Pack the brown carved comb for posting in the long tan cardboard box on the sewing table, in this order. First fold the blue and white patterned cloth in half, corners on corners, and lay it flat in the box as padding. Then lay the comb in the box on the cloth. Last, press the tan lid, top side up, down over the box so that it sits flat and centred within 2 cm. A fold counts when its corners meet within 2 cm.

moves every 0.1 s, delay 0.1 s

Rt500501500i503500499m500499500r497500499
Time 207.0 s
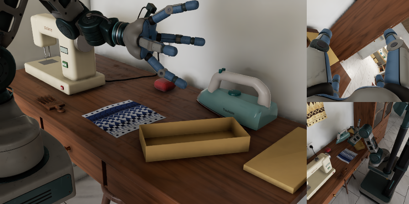C524 R516552445589507455456489411160t500407658i593500658m500593658r407500658e421503460

Rt500506500i515500492m500499499r485500492
Rt500528507i515500492m500484505r485500492
Rt500528506i515500492m500484505r485500492
Rt500528504i514500491m500484505r486500491
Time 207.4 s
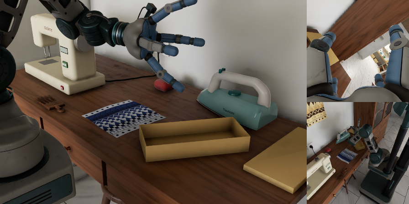C524 R516552445589507455456489411143t500424662i606500651m500586660r394500651e421503460

Rt500521500i512500491m500484503r488500491
Rt500517499m500484503
Rt500513497i508500493m500484502r492500493
Rt500510496m500484501
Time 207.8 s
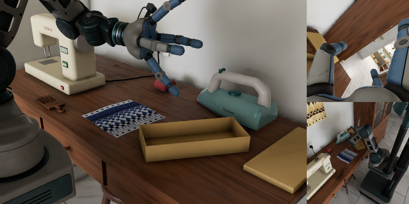C524 R516552445589507455456489411096t500451663i619500642m500566664r381500642e421503460

Rt500509496i504500496m500484500r496500496
Rt500507497i502500498m500484500r498500498
Rt500504498m500484499
Rm500484498
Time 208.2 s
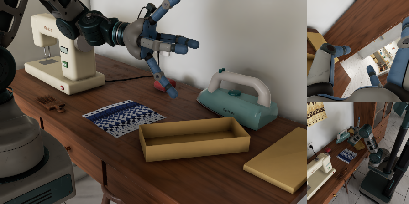C524 R516552445589507455456489411066t500462658i623500638m500548665r377500638e421503460

Rm500485498
Rm500487498
R500501501500500501500m500488498
R500503503m500488498
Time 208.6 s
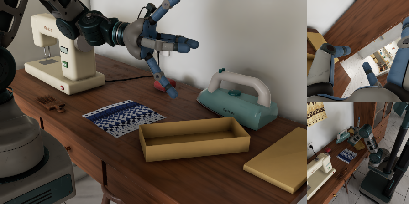C524 R516552445589507455456489411048t500463658i624500638m500530663r376500638e421503460

R501505505500500502500m500489498
R501506506501500504500m500489497
R501508508501500505500m500489497e503496503
R501510510501500506500m500491497e505496505
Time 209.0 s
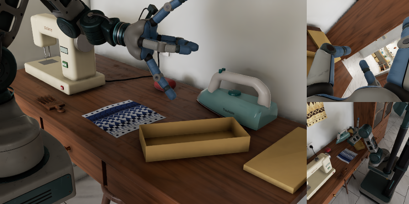C524 R516554447589511455456488411035t500463658i624500638m500517660r376500638e421503460

R502513512501501508500m500494498e505497504
R501514513501500509500e505497503
R500516515500499510500e505497503
R500517516500499511500e506496503
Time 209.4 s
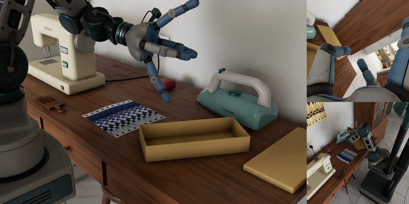C524 R517560452586522455458483411028t500463658i624500638m500510658r376500638e423501462

R499518517500499512500e508496502
R499520517500498513500e509496501
R498521517500498514500e509496499
R495521517499497516500e510495498
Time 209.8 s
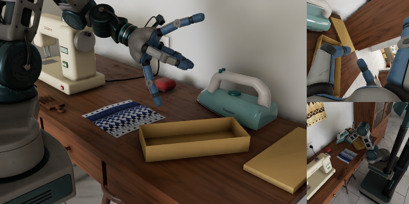C524 R516570461581539457464475410028t500463658i624500638m500510658r376500638e428499463

R494522517498496517500e512495496
R492522516498496517500e513495494
R490521514497495518500e514496491
R488520512496493519500e514496489
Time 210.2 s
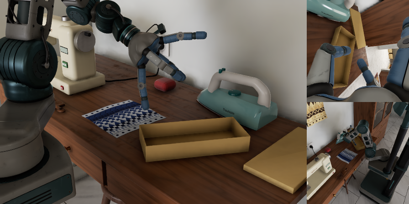C524 R513579467573555459476465409028t500463658i624500638m500510658r376500638e432498462

R487519511496492520500e515495487
R487517512495489519500e516496486
R488516514494485519500e517497485
R488514517494481518500e517497483
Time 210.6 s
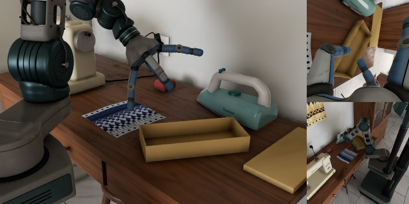C524 R507587473561571464501455411028t500463658i624500638m500510658r376500638e438496458

R489512520494476517500e517497482
R488511522494472515500e516498481
R487510522494470514500e515499481
R484509521494468513500e515499480
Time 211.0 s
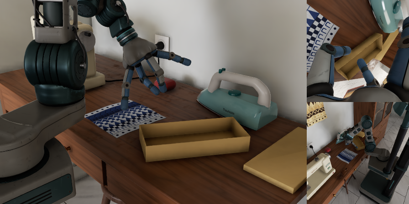C524 R501593482553582478543451424028t500463658i624500638m500510658r376500638e445495451

R481508518494468512500e515498479
R479507514494468511500e514498478
R477506511495469510500e513499477
R474504507495470510500e512499477
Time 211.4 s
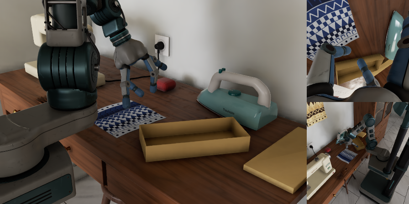C524 R492596489546589493580456459028t500463658i624500638m500510658r376500638e450495442

R473503503495470509500e511499477
R473503501496471508500e510499478
R473502498496473507500e510499479
R473501495496475507500e509499480
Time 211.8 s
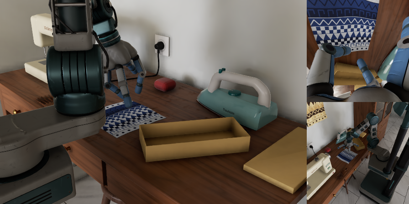C524 R480598491536593505593464501028t500463658i624500638m500510658r376500638e455494433

R473501493497476506500e507499480
R475501493497477505500e506500482
R476500492497479505500e506500484
R478500491497482504500e505500485
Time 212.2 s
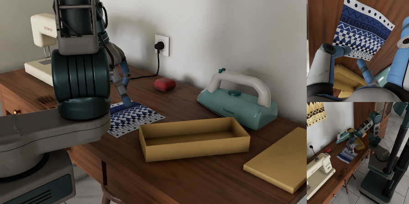C524 R469598488526596511589472536028t500463658i624500638m500510658r376500638e458494425

R481500491498484503500
R483500492498486503500
R486499493499489503500
R489499493499491502500
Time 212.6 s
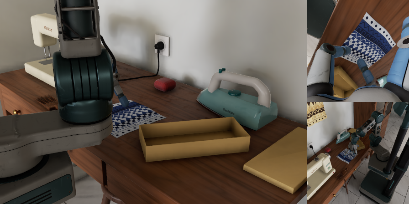C524 R460598484519597513579477557028t500463658i624500638m500510658r376500638e459494419

R492500495499493502500
R495500497499496501500
hold
R499500500
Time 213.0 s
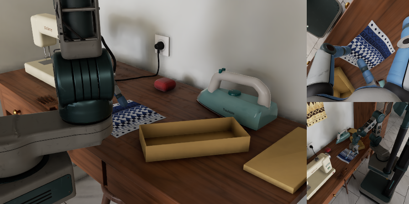C524 R457598483516598514574479563028t500463658i624500638m500510658r376500638e460494416

hold
hold
hold
R500506501498500502500
R501514501496499505500
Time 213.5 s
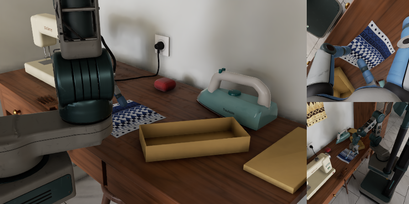C524 R457599483516598513575480563028t500463658i624500638m500510658r376500638e460494416

R502523503493499508500
R501528503492499510500
R501530504492499510500e505511533
R501528503493499509500
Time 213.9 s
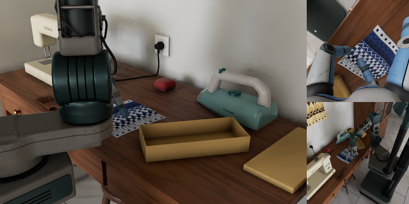C524 R457609484504600503575496566028t500463658i624500638m500510658r376500638e459495426

R501523501494500507500
R500518502497500504500
R500514501499500502500
R501511499
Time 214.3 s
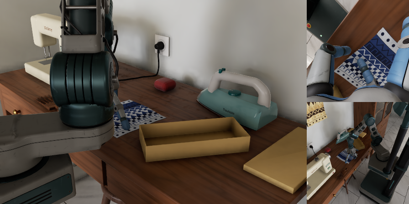C524 R457619484495600495575507566028t500463658i624500638m500510658r376500638e462500438

R501506500
hold
hold
R494501494
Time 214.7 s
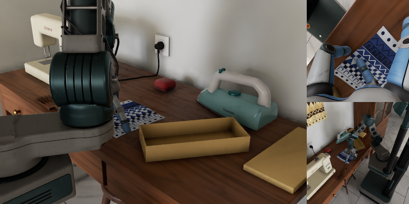C524 R457620485495600496575507566024t500463658i624500638m500506656r376500638e462501440

R488500488500499500500
R484500484
R482500482500499499500
R481501481500499499500
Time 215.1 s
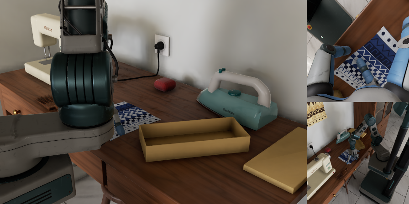C524 R452620480495600496574506567025t500463658i624500638m500508656r376500638e461500437

R481501481500499499500
R483501483502499498500
R486502486505499495500e491499484
R489502489508499491500e489500482
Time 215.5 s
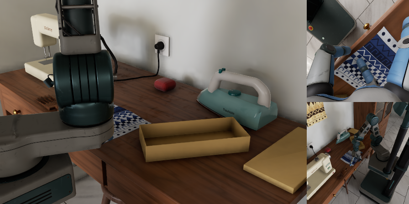C524 R445620473498600499573502568026t500463658i624500638m500508657r376500638e457497432

R491503490510500489500e486500484
R492504492511500487500e482501488
R492504491512500487500e479503491
R492505491512500487500e475505494
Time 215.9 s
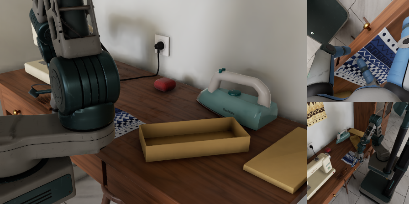C524 R442620470516598514572479566027t500463658i624500638m500510657r376500638e451497425

R493505493511500488500
R495504494508499491500
R497503496506499494500
R498502498503500497500
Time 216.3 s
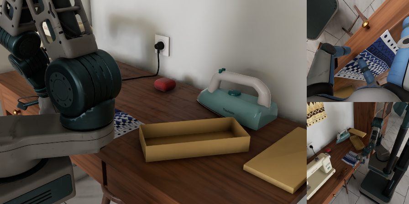C524 R440621468530591528567459562031t500463658i624500638m500514659r376500638e442499423

R499502499501500499500
hold
hold
Rt500508503m500491495
